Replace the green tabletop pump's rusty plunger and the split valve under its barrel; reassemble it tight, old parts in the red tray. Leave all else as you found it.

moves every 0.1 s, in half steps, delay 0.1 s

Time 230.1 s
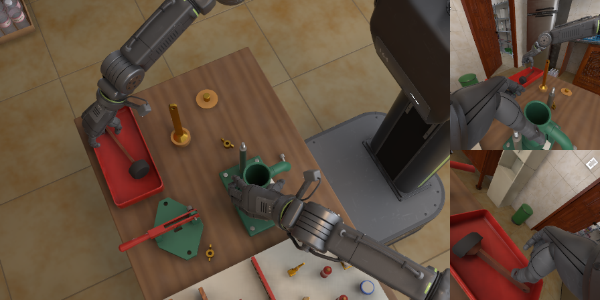C567 R427767368500600500421500439027t513512604i512566605m505536562r491534556l482533550e500704429 L513742332502577564600500496080t512508604i518413605m503413605r490412602l476413587e601700267

L501510508e490496503
L502508507
L501506506
L502504504
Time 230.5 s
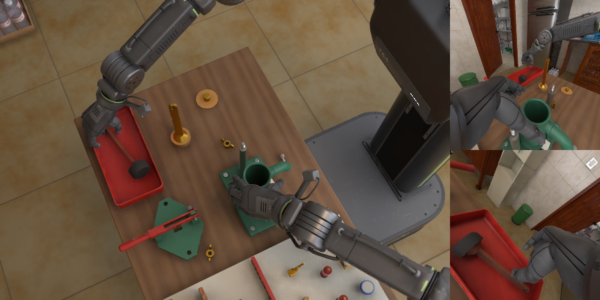C567 R427767368500600500421500439027t513512604i512566605m505536562r491534556l482533550e500704429 L513744333502576564600500497080t512508604i518413605m503413605r490412602l476413587e600700268

hold
hold
hold
L503508510500498500500t500494501i500504501m500504500r500504500l500503502
L503518517t500493501m500505500r500505500
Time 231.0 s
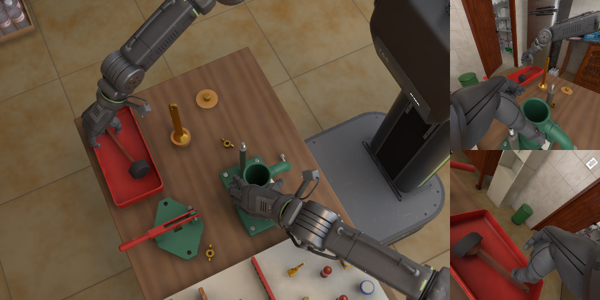C567 R427767368500600500421500439027t513512604i512566605m505536562r491534556l482533550e500704429 L513745333502576564600500497080t512508604i518413605m503413605r490412602l476413587e600700268

L502524524i500504500m500505500r500505500l500503502
L502524524500498500500t500497500i500503500m500505500r500506500l500503502
L503520520t500497500i500503500m500505500r500506500l500504502
L504514515i500504500m500505500r500506500l500504502
